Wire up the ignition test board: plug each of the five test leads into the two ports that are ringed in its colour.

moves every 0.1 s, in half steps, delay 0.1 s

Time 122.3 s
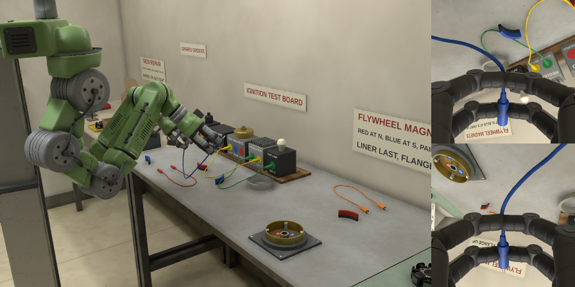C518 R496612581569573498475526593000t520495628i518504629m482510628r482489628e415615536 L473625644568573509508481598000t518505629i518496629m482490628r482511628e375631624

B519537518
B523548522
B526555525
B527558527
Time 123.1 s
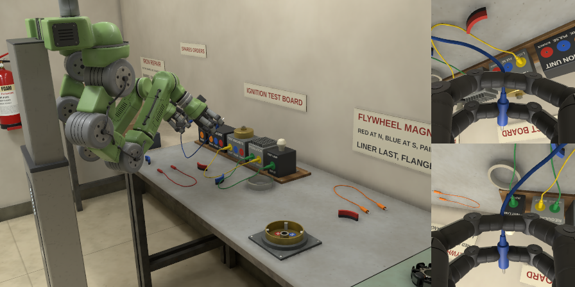C518 R496613644568573507463526589000t520495628i518504629m482510628r482489628e422615584 L465625703566573518495481598000t518505629i518496629m482490628r482511628e371631666

B517533516
B511523511
B505511505
hold
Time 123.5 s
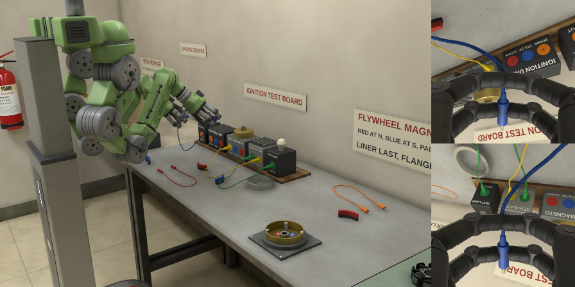C518 R494613664568573510459527587000t520495628i518504629m482510628r482489628e422615603 L460625722565573520490482598000t518505629i518496629m482490628r482511628e367631682

hold
hold
hold
hold
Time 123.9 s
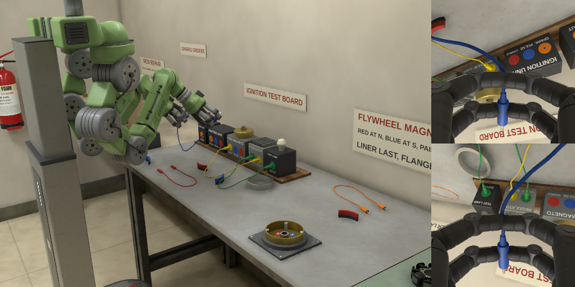C518 R495612661568573510459526587000t520495628i518504629m482510628r482489628e422615603 L460625719565573521490481598000t518505629i518496629m482490628r482511628e367631683

hold
hold
hold
hold
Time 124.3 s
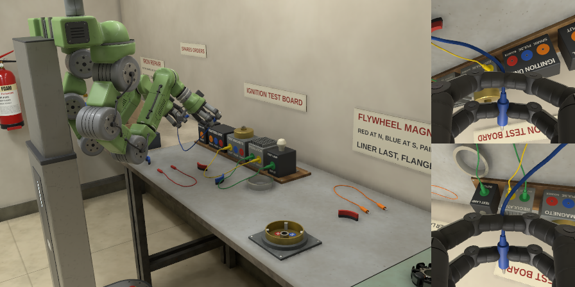C518 R494613663568573510459526587000t520495628i518504629m482510628r482489628e423615604 L460625721565573521490481598000t518505629i518496629m482490628r482511628e367631683

hold
hold
hold
hold
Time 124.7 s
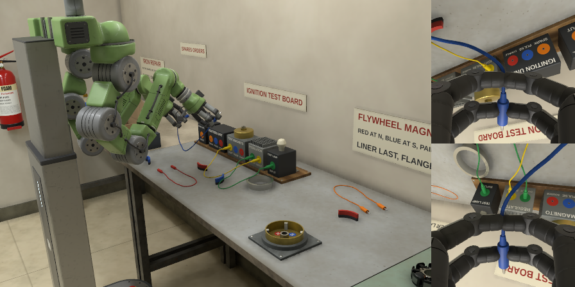C518 R494613663568573510459526587000t520495628i518504629m482510628r482489628e423615604 L460625720565573521490481598000t518505629i518496629m482490628r482511628e367631683

hold
hold
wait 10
R503520514512496508500 L503510505491498504500
R507544531524490515500 L511526512480494510500
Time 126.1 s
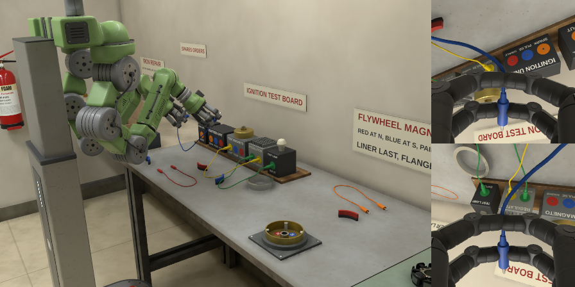C518 R494613663568573510459526587000t520495628i518504629m482510628r482489628e423615604 L460625720565573521490481598000t518505629i518496629m482490628r482511628e367631683

R514566548535484521500 L523550524463488520500
R516578556542480526500 L533568532449482529500
R512568549538482523500 L538578537444478534500
R507546535528488517500 L539580539445476538500
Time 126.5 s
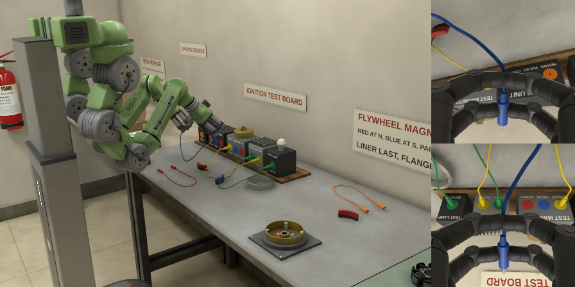C518 R497626673554577534448499585000t520495628i518504629m482510628r482489628e423622603 L464635725553585505483504598000t518505629i518496629m482490628r482511628e379629690

R502522518516494509500 L539578541448476542500
L539574541451476541500
R498500498 L538558535464480532500
L532538528478488521500
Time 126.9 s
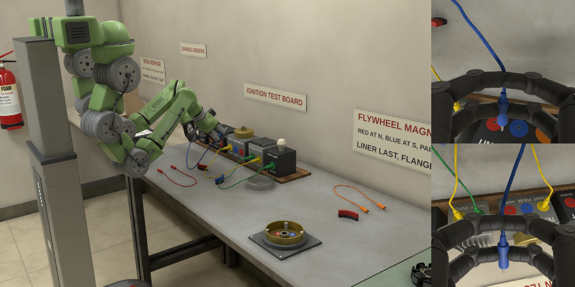C518 R498632678546576546444484582000t520495628i518504629m482510628r482489628e423625602 L473653733527593476460533586000t518505629i518496629m482490628r482511628e398623705

L522518518490494510500
L514506509
hold
L500498498
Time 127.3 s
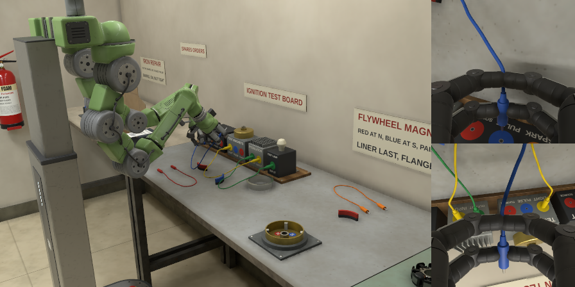C518 R498632678546576546444484581000t520495628i518504629m482510628r482489628e423625602 L478658737519593467452538579000t518505629i518496629m482490628r482511628e406618712

hold
hold
hold
hold
hold
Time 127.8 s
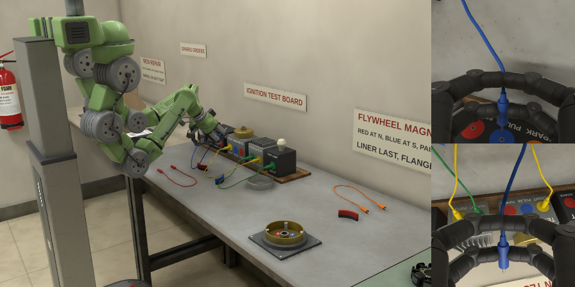C518 R498632678546576546444484581000t520495628i518504629m482510628r482489628e423625602 L478658737519593468452537579000t518505629i518496630m482490628r482511628e406618712

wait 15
L500498500
L504500501
L507500503
L509498504
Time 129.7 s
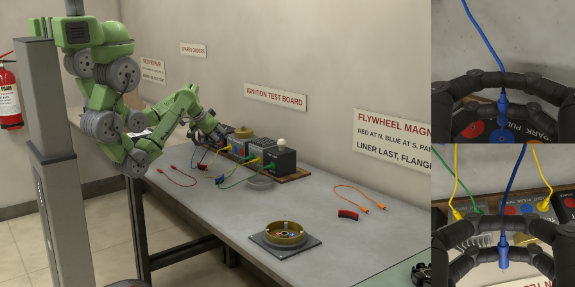C518 R498632678546576546444484581000t520495628i518504629m482510628r482489628e423625602 L479658737519593468452537579000t518505629i518496630m482490628r482511628e407618712

L509498506
L507500505
L507500503
L509496504
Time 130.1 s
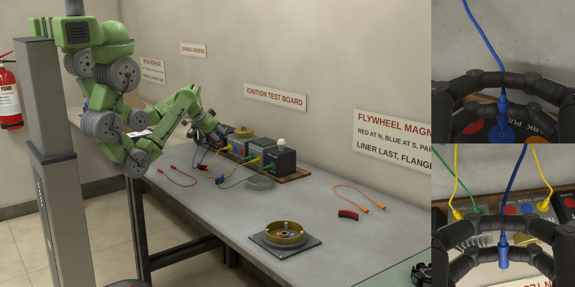C518 R498632678546576546444484581000t520495628i518504629m482510628r482489628e423625602 L481659738519593468452537579000t518505629i518496630m482490628r482511628e408617713

L509498504
L507498505
L507498505
L509498506
